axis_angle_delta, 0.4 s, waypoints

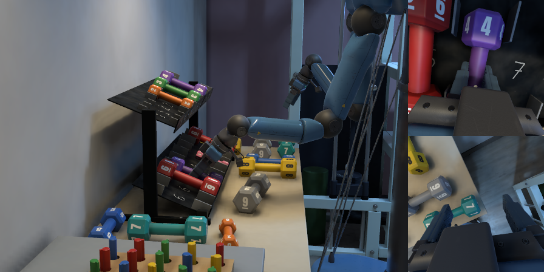R 371 -401 213, 47 -10 -88, -20 -98 0, 94. L 632 428 86, 65 4 -75, 6 -100 0, 28. Base. Camera 230 2139 587, 21 -96 -21, -98 -21 0

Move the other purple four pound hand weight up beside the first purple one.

right position: -0.2 -0.1 0.1; rotation: 0.47 -0.88 -0.01 0.2
left position: -3.9 -0.8 8.0; rotation: 0.63 0.18 -0.75 0.2; gripper: 0.0
base: 0.0 0.0 0.0
